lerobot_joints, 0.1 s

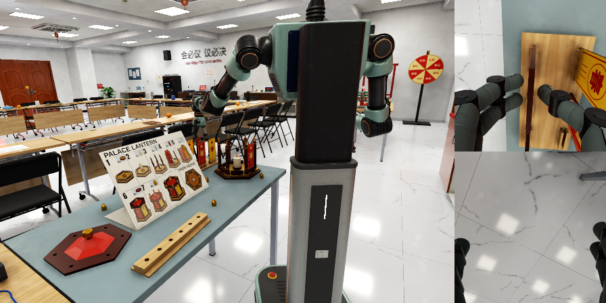R joints 7 15 94 15 -100 -89, 453 -320 829, 0 0 -100, 0 100 0, 126, tips 0 -75 146, 12 74 147, -12 74 147. L joints 38 28 52 20 -92 40, 573 502 890, 2 4 -100, -54 -84 -4, 15, tips 0 16 145, 12 -15 147, -12 -15 146. Torso joints 791. Base. Camera -948 324 1249, 96 1 -28, 0 -100 -3
{"right_j1.pos": 6.6, "right_j2.pos": 14.5, "right_j3.pos": 93.9, "right_j4.pos": 14.7, "right_j5.pos": -100.4, "right_j6.pos": -89.0, "right_grip.pos": 100, "right_thumb_x.pos": 0.0, "right_thumb_y.pos": -74.9, "right_thumb_z.pos": 145.6, "right_index_x.pos": 11.5, "right_index_y.pos": 73.6, "right_index_z.pos": 146.7, "right_middle_x.pos": -11.5, "right_middle_y.pos": 73.6, "right_middle_z.pos": 146.7, "left_j1.pos": 37.7, "left_j2.pos": 28.3, "left_j3.pos": 52.4, "left_j4.pos": 20.2, "left_j5.pos": -91.6, "left_j6.pos": 40.1, "left_grip.pos": 12, "left_thumb_x.pos": 0.0, "left_thumb_y.pos": 16.4, "left_thumb_z.pos": 145.0, "left_index_x.pos": 11.5, "left_index_y.pos": -15.1, "left_index_z.pos": 146.5, "left_middle_x.pos": -11.5, "left_middle_y.pos": -15.3, "left_middle_z.pos": 146.5, "t1.pos": 791.2, "forward.pos": 0.0, "left.pos": 0.0, "turn_left.pos": 0.0}

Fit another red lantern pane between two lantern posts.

{"right_j1.pos": 6.6, "right_j2.pos": 14.5, "right_j3.pos": 93.9, "right_j4.pos": 14.7, "right_j5.pos": -100.4, "right_j6.pos": -89.0, "right_grip.pos": 100, "right_thumb_x.pos": 0.0, "right_thumb_y.pos": -74.9, "right_thumb_z.pos": 145.6, "right_index_x.pos": 11.5, "right_index_y.pos": 73.6, "right_index_z.pos": 146.8, "right_middle_x.pos": -11.5, "right_middle_y.pos": 73.6, "right_middle_z.pos": 146.8, "left_j1.pos": 37.5, "left_j2.pos": 28.3, "left_j3.pos": 52.8, "left_j4.pos": 20.3, "left_j5.pos": -91.6, "left_j6.pos": 40.2, "left_grip.pos": 8, "left_thumb_x.pos": 0.0, "left_thumb_y.pos": 13.4, "left_thumb_z.pos": 144.0, "left_index_x.pos": 11.5, "left_index_y.pos": -11.1, "left_index_z.pos": 145.5, "left_middle_x.pos": -11.5, "left_middle_y.pos": -12.3, "left_middle_z.pos": 145.5, "t1.pos": 791.2, "forward.pos": 0.0, "left.pos": -0.1, "turn_left.pos": 0.0}
